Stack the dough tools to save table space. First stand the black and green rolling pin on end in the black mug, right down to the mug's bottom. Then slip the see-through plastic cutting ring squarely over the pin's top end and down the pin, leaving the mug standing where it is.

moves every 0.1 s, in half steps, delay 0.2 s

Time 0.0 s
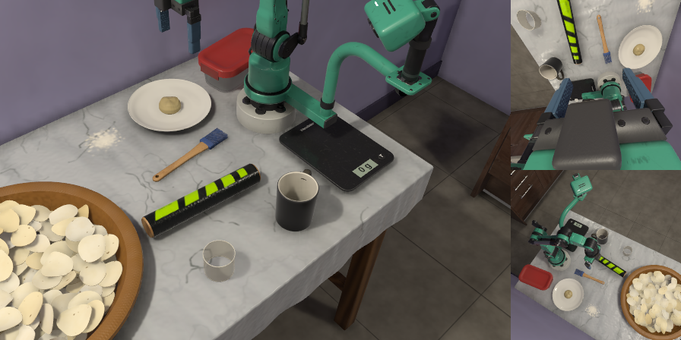C546 R474628446500600500433500574076

hold
R501508496501500498500
R502524489502502497500
R506546477506502494500
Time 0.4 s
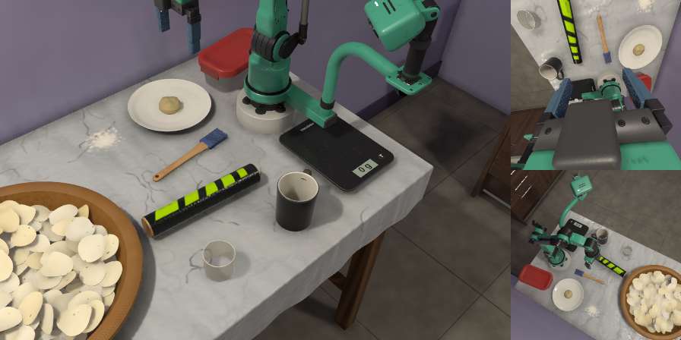C546 R474629446500600500433500574076

R508568467508502491500
R509584461509504489500
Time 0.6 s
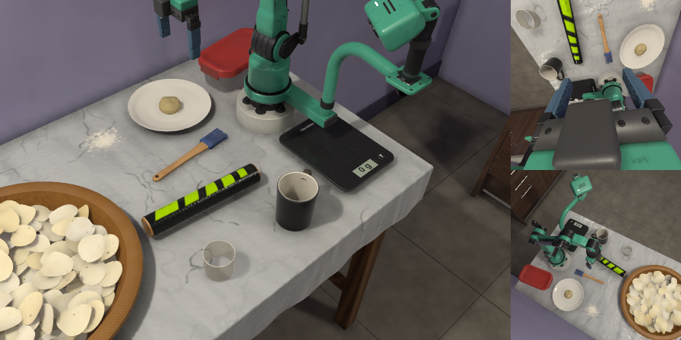C546 R474633444502600502433500575076

R511590459511504488500
R511592459511504488500
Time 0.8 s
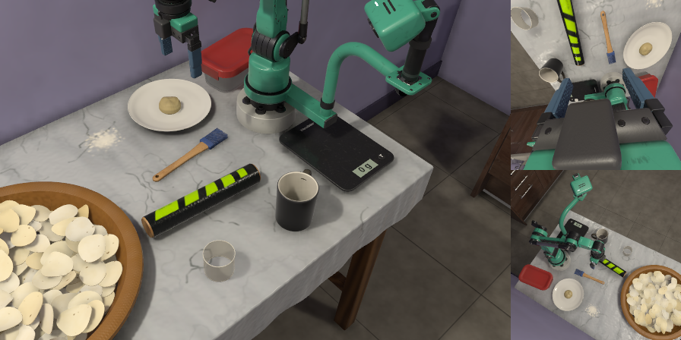C546 R475642440506600505434500575076

R512592460511504488500
R512592460508504488500
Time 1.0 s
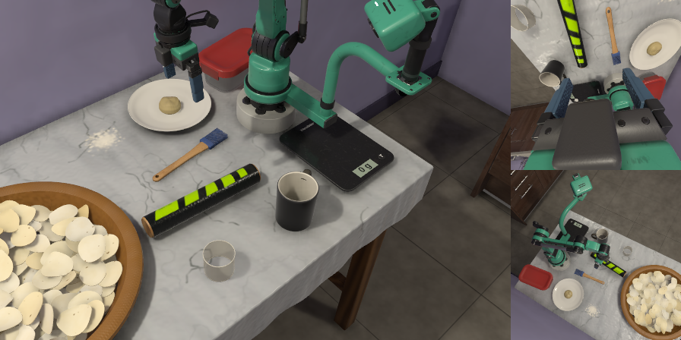C546 R476652436511599509435500576076

R512594460508504488500
R513594463508504488500
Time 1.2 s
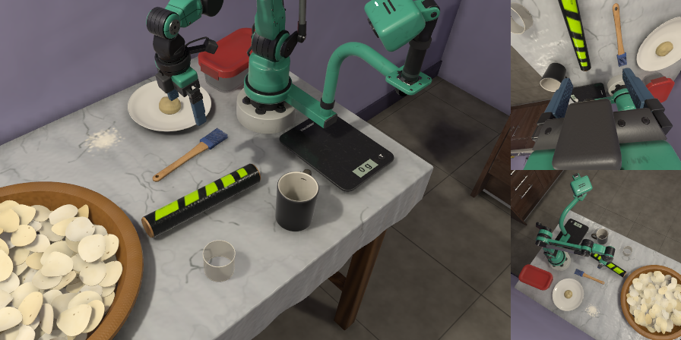C546 R478661432515598512436500577076

R513594466509504489500
R513592470508504491500
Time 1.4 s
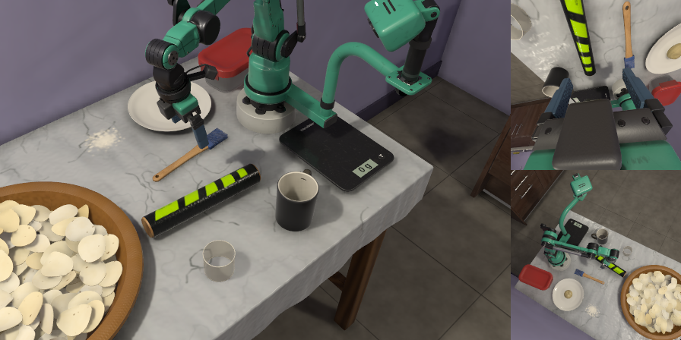C546 R479671428519597515438500578076

R512592474507504490500
R507578483506502492500
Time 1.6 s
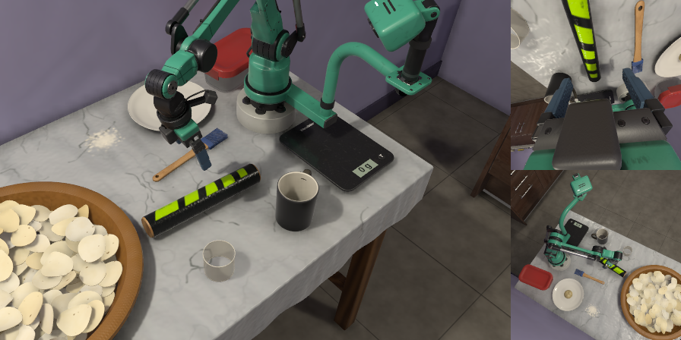C546 R480681424523596518439500579076

R504558491503502495500
R502532497
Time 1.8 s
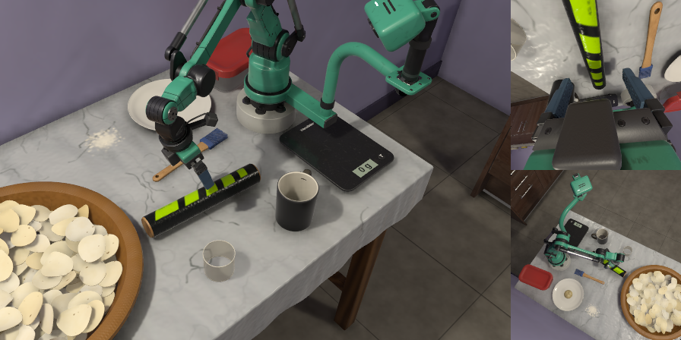C546 R481690422526594520440500580076

R500512500
hold
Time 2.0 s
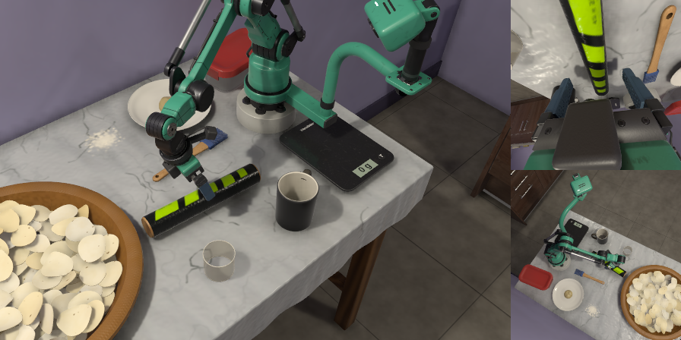C546 R482694422527594520440500580076

R500500500501500498500
hold
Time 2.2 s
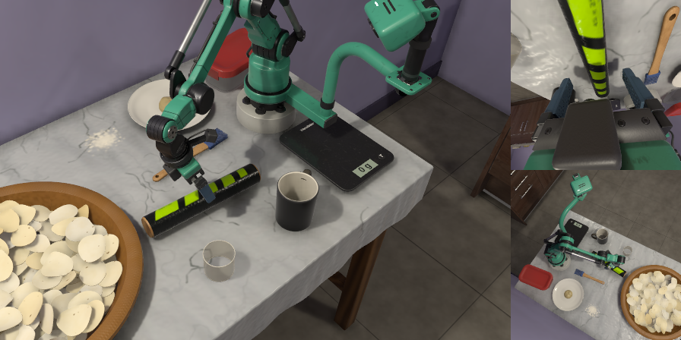C546 R481694422527594520440500580076

hold
R498502499499500502491
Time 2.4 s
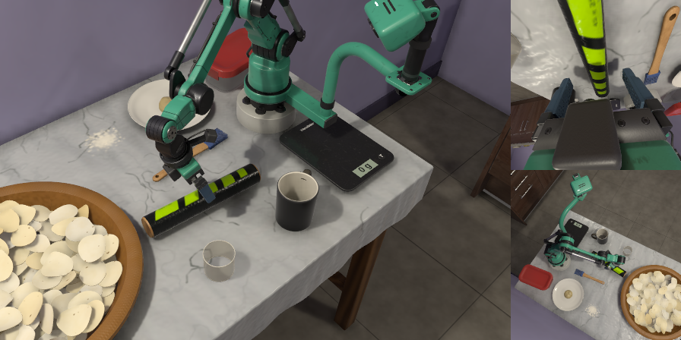C546 R482694422528594521440500580076

R498514499
R499532502500500500500
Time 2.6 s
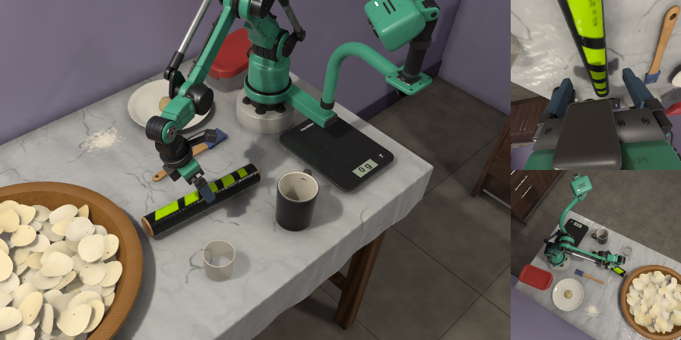C546 R481694422527594521440500580076

R499554502
R500564500
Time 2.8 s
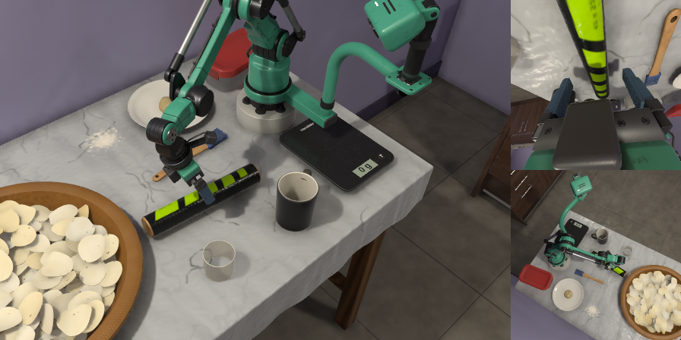C546 R481697422527594520440500580067

R500558500
R500540500
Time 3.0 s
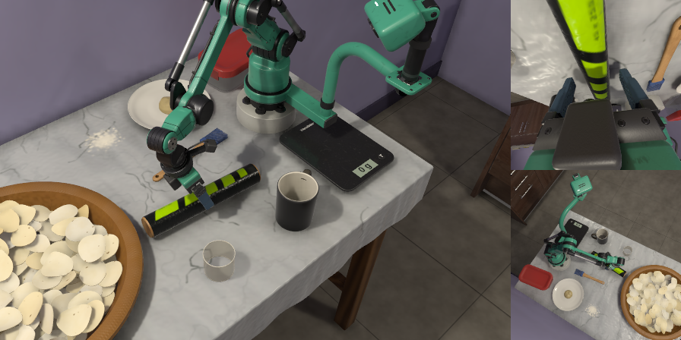C546 R481704422527594521440500580067

R498520499
R500508500
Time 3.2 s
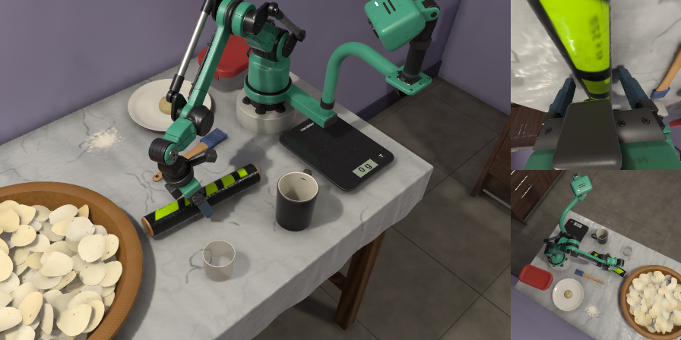C546 R481709422527594521440500580067

hold
R500500500500500500460
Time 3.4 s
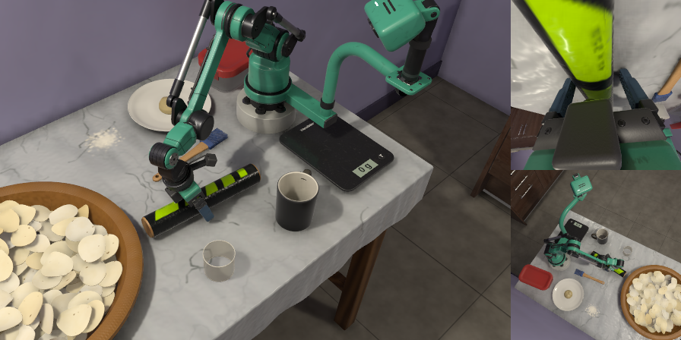C546 R481710422527594521440500580067

R500500500500500500460
R500500500500500500460
hold
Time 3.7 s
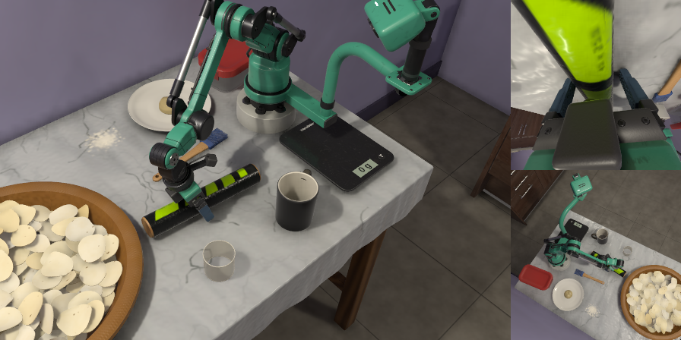C546 R481710422527594521440500580067

R500498500500500500460
R500498500500500500490
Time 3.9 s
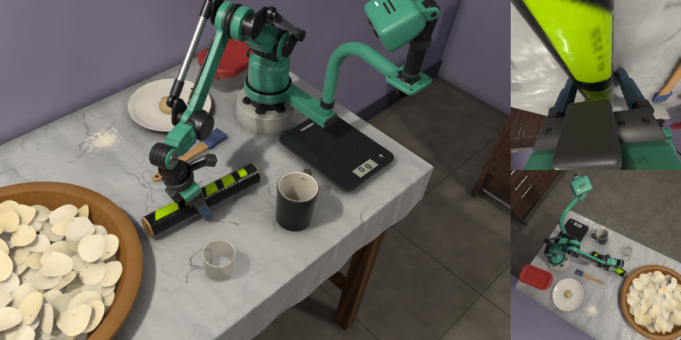C546 R481710422527594521440500580045

R500500500500500500490
R500500500500500500490
hold
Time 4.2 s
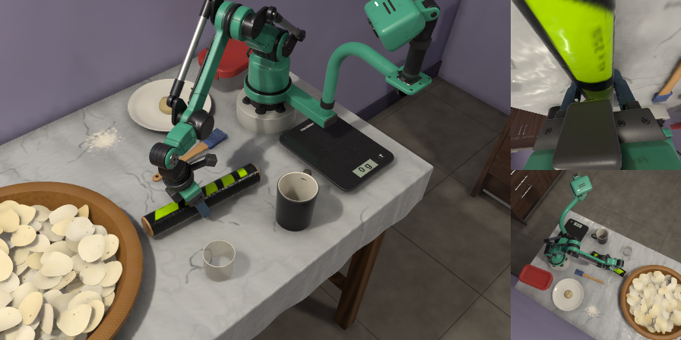C546 R481710422527594521440500580045

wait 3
R503482499499496502500
R508462498497490505500
R517444497491480511500
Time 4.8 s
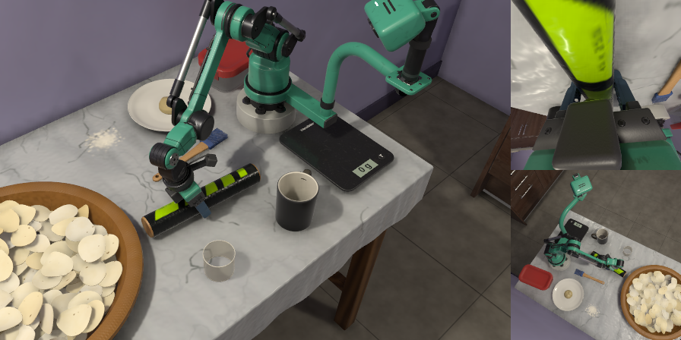C546 R481709422527594520439500579045

R525436495487474513500
R531434497486470514500
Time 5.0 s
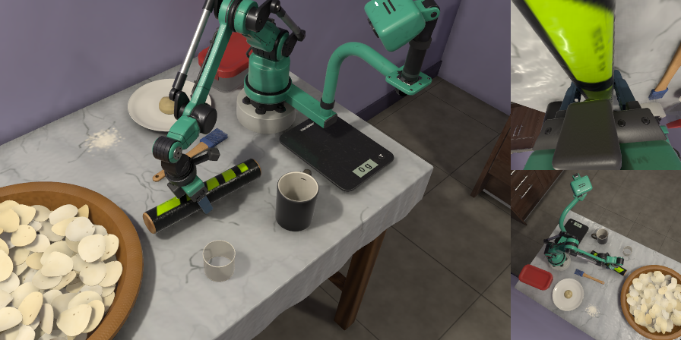C546 R483703422522596519434500575045

R534436496483468515500
R532442495481468514500
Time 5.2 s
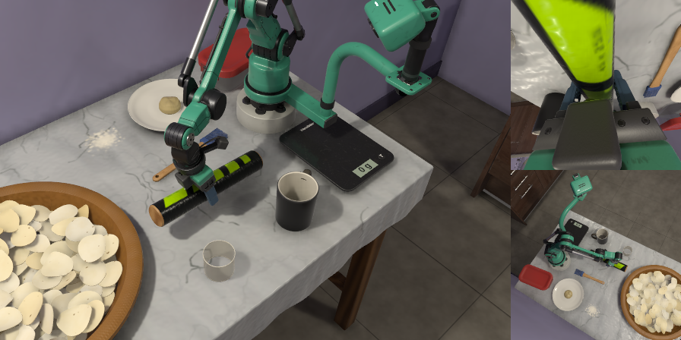C546 R486696421515598516427500568045

R533446493481468514500
R533448493481468511500
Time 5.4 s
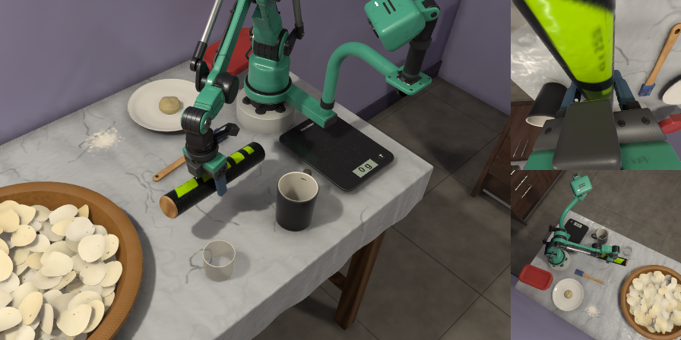C546 R489691421509599512421500561045

R535446494479468510500
R535450494479470510500
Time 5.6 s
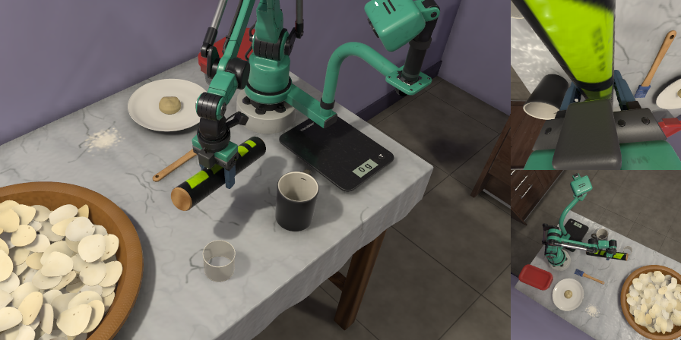C546 R493685420502600504413500549045

R536452493477470509500
R536452493476468508500
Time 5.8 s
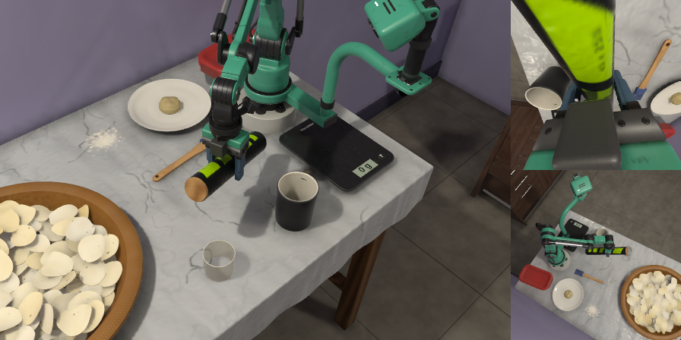C546 R497679419498600496408500539045

R535454494477468506500
R535456494478470504500
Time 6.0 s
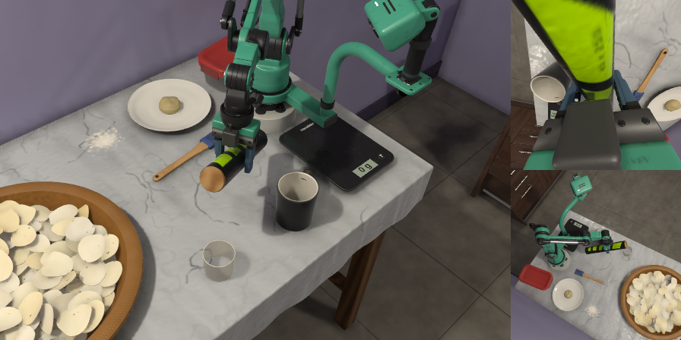C546 R500674419496599487404500528045

R536458493476470503500
R536460493474470502500
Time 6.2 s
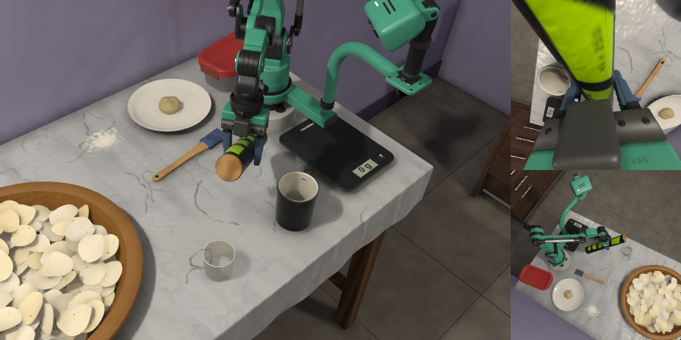C546 R503671418496598481402500519045

R535462494476468501500
R535462494474470499500
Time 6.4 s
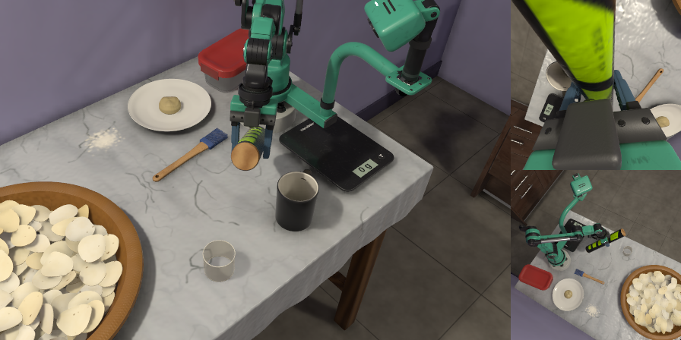C546 R508666417498595469400500506045

R535464494473470497500
R534466496474470495500
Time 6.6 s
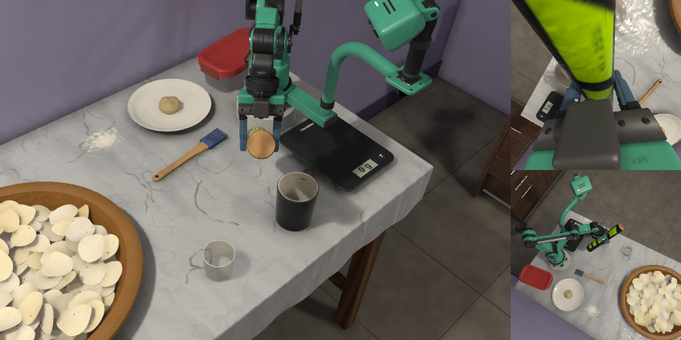C546 R512662417502592460400500494045

R534468496474470495500
R534470496474470495500
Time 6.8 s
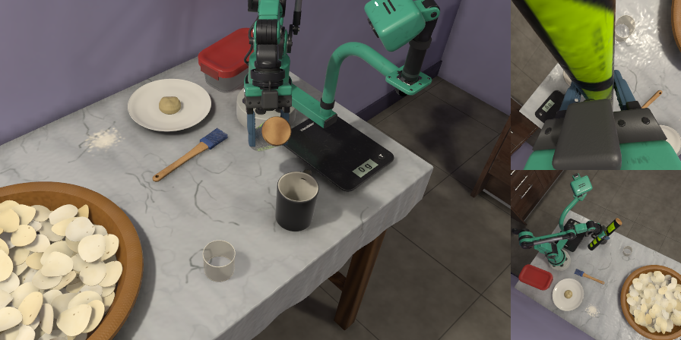C546 R515658416508588453401500484045

R532472495476470493500
R529474496475470491500
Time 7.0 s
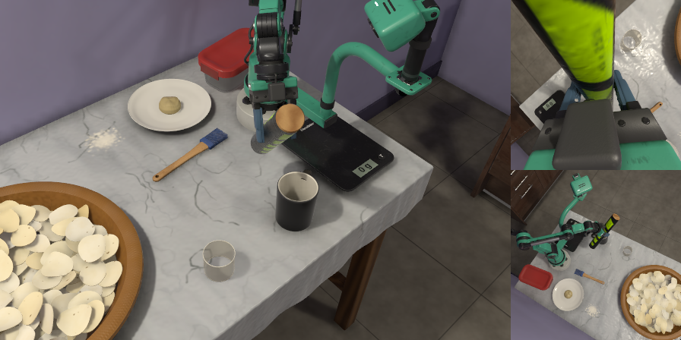C546 R519655416515583446404500473045

R528478497476472489500
R527480499476472489500
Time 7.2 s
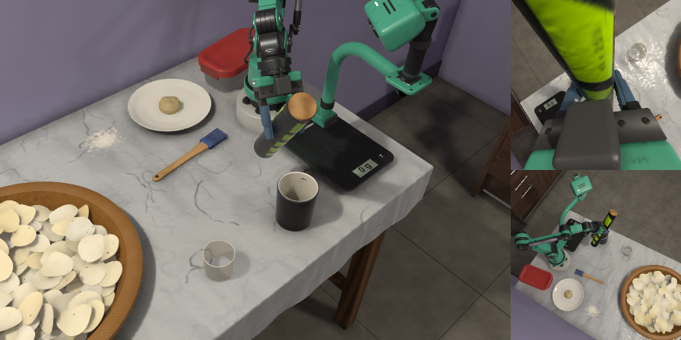C546 R522652415524577441407500463045

R526482498476472486500
R523486498477472484500
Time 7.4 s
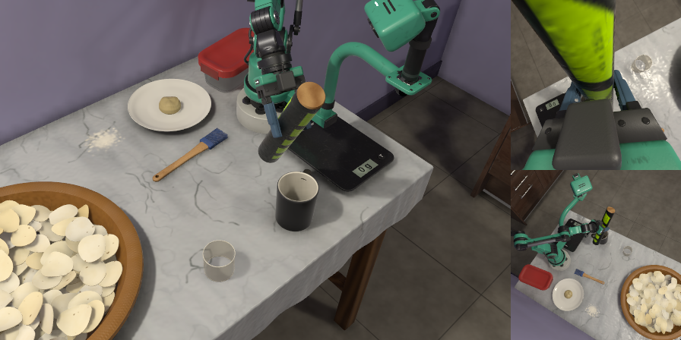C546 R525650415533570437412500453045

R522488500477470484500
R521490502478470483500
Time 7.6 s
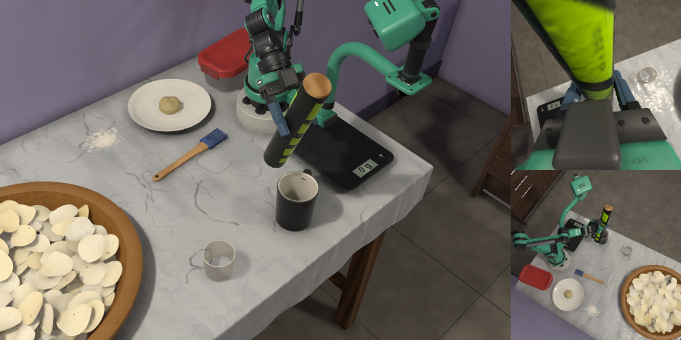C546 R527649415543563435417500445045

R518492502479472481500
R513496502479472481500
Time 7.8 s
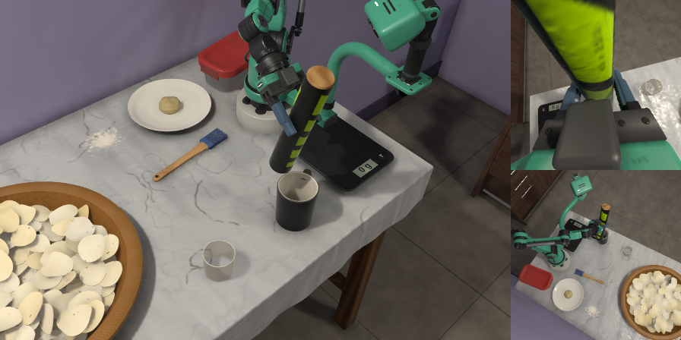C546 R530648415554554436423500436045

R511498502481474482500
R508500503487478484500
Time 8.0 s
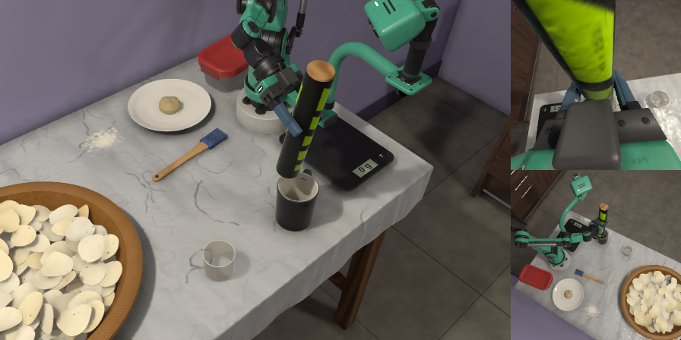C546 R531648415564545438430500429045

R504500501492484487500
R502500501494492494500
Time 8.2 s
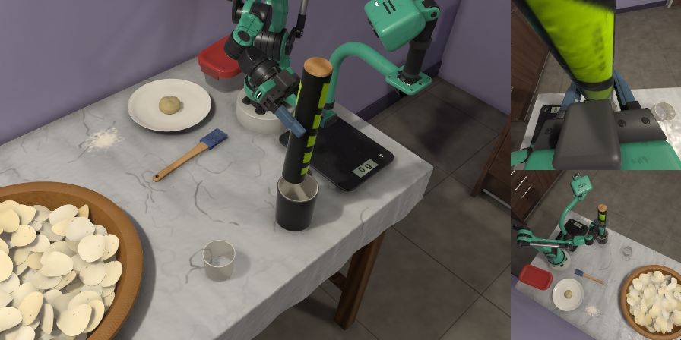C546 R532648415571538441436500423045

hold
hold
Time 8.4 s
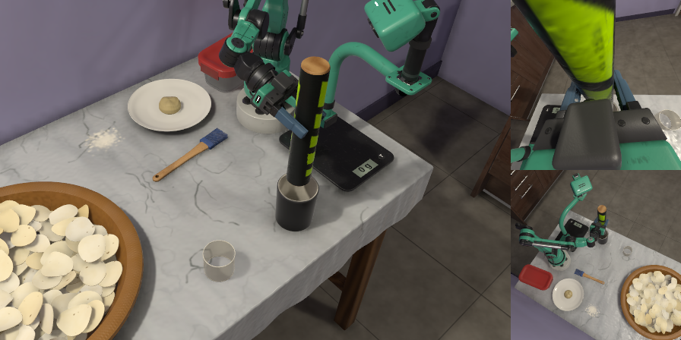C546 R532648415574534443439500421045

hold
R501516498
R501536498
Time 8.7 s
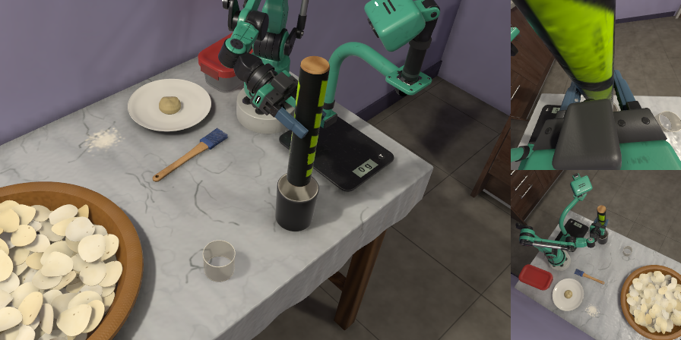C546 R532648415574534443439500421045

R499558497
R498574499
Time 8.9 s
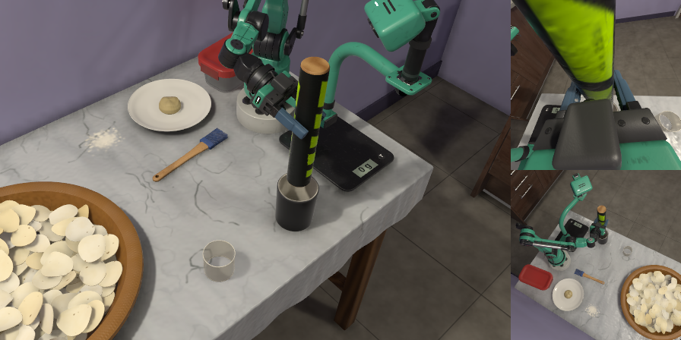C546 R532650415574534443439500421045

R500580500
R500580500
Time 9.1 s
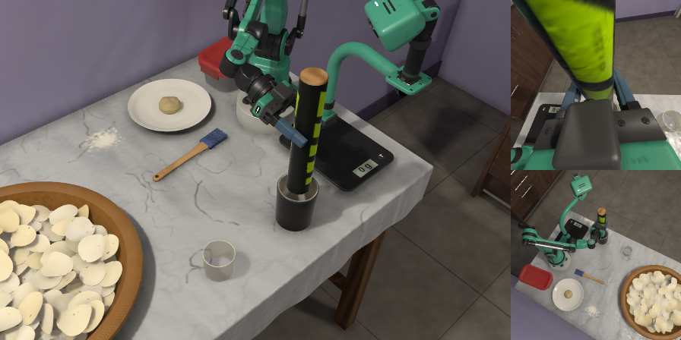C546 R532656415574534442439500421045

R499568502
R499552502
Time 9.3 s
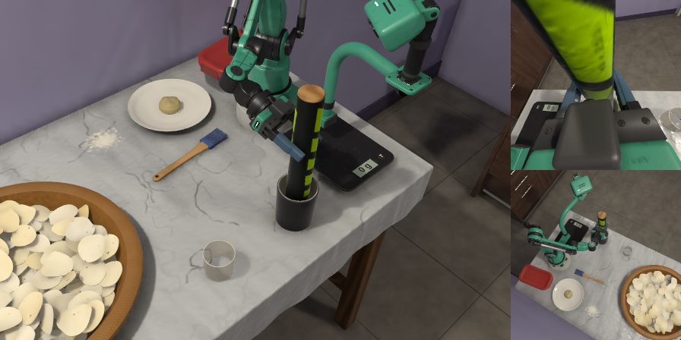C546 R532665415574534442439500421045

R499532502
R500518500
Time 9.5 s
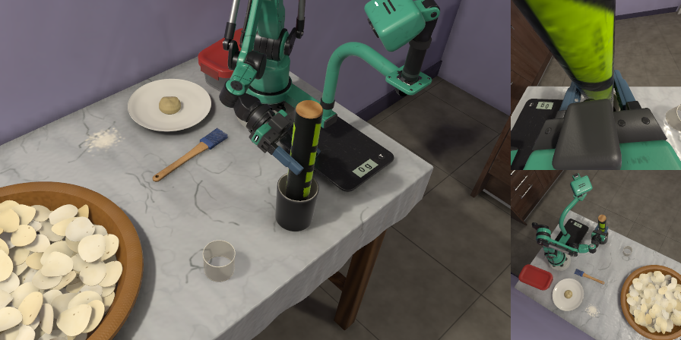C546 R532672415574534442439500421045

R500508500
hold
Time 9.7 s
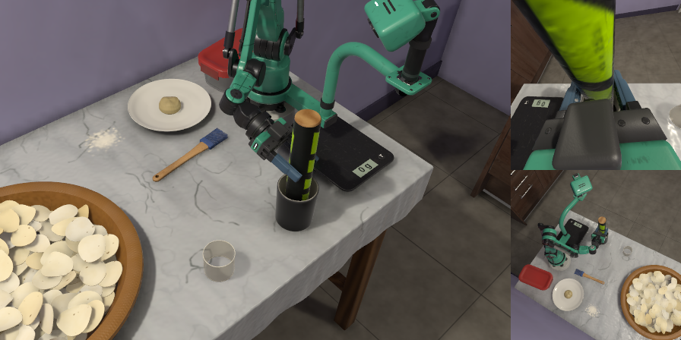C546 R532675415574534443439500421045

hold
R500500500500500500500
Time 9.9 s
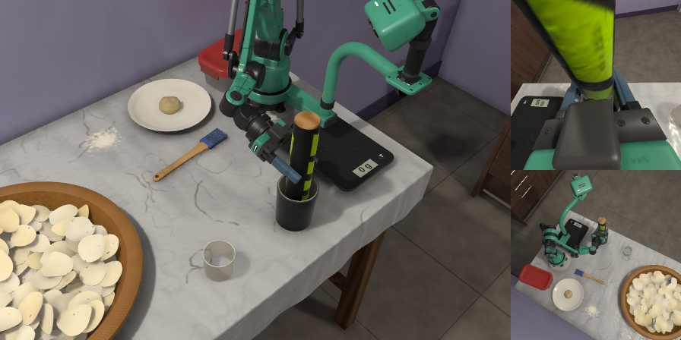C546 R532675415574534442439500421045

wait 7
R500500500500500500520
hold
hold
hold
hold
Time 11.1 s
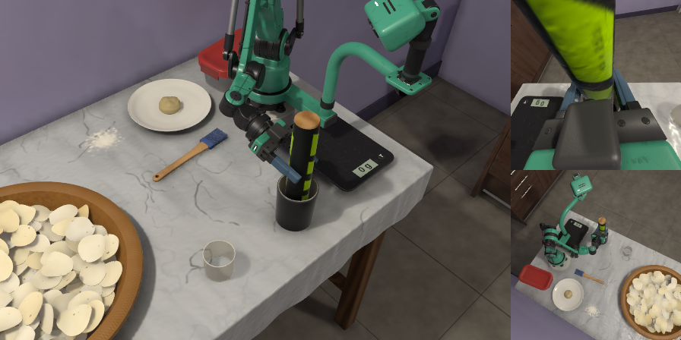C546 R532675415574534442439500421045

hold
hold
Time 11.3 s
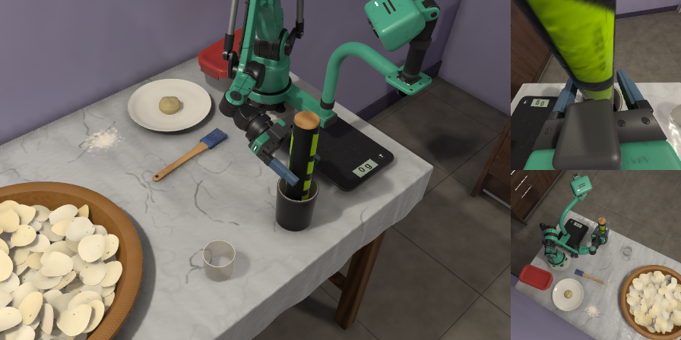C546 R532675415574534442439500421065

hold
R486502510502500501511
R470506521
R442510526502498501500
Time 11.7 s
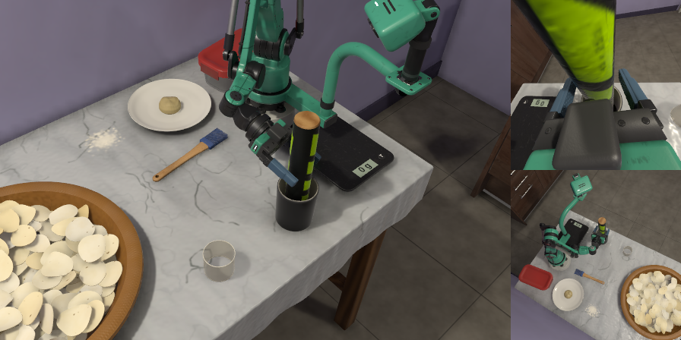C546 R532675415574534442439500421065

R420516523502498504500
R411526501504498508500
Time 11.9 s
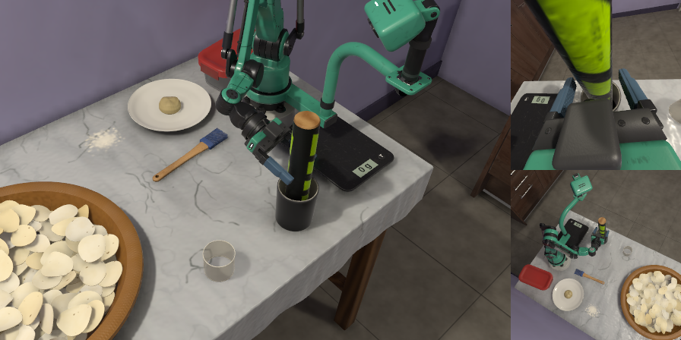C546 R528676418574535443439500421065

R410534473508498510500
R416536449508500510500
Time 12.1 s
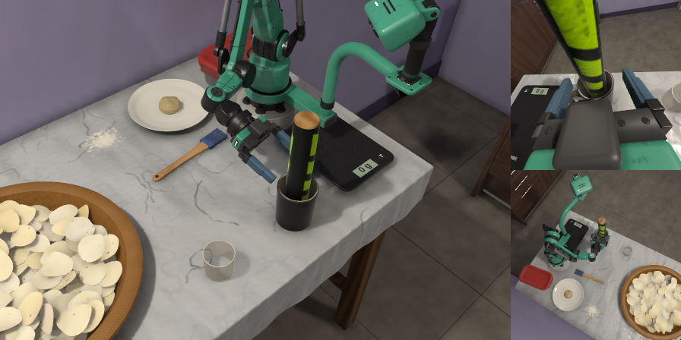C546 R521677420574536443439500420076

R423536435508500510500
R430536425508500510500
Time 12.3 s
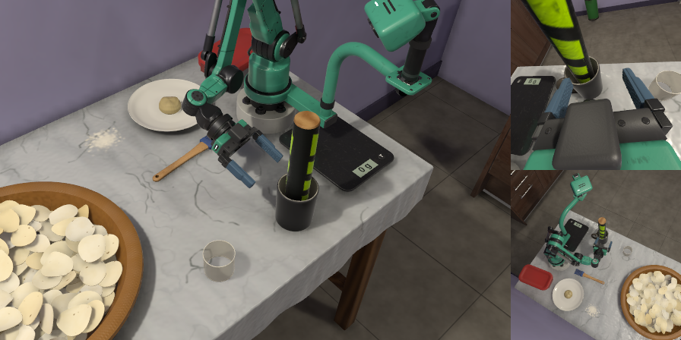C546 R510681416573541445440500420076

R436534419506502509500
R442534418506504509500
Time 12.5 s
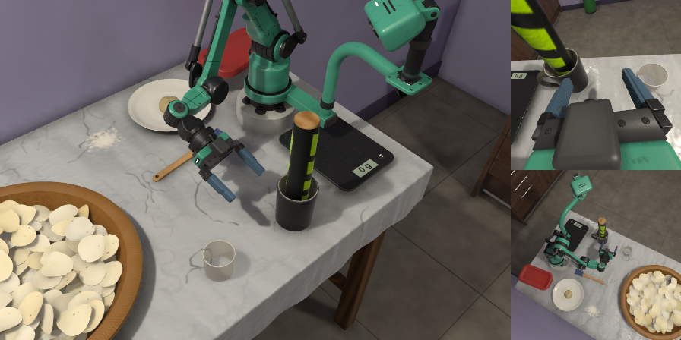C546 R504684411572543446440500420076

R448532422506504509500
R463526440504502508500
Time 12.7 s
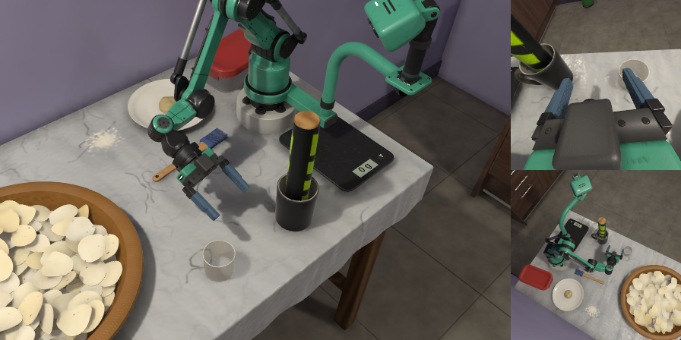C546 R495689401570548447440500420076

R477520458504502505500
R492510480
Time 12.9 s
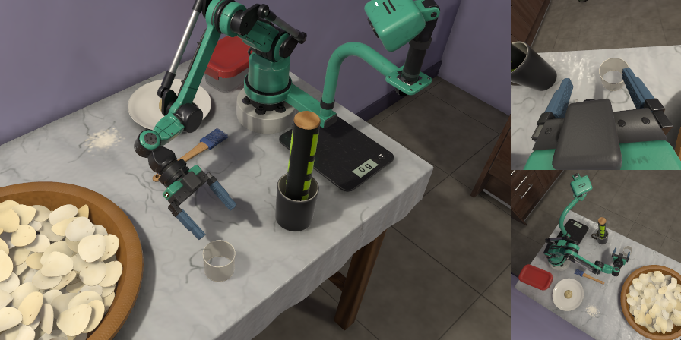C546 R491691395569550448439500421076

hold
hold
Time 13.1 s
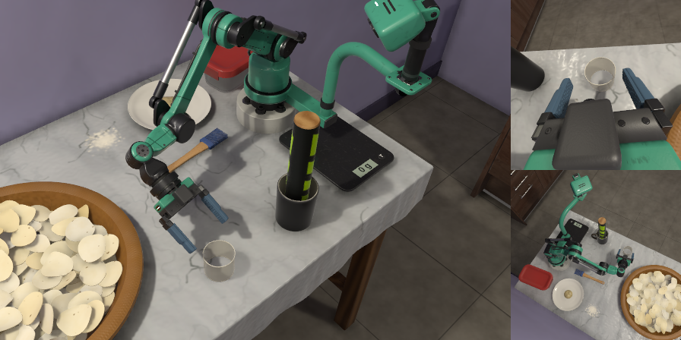C546 R488694390567553448439501421076

hold
R508510496
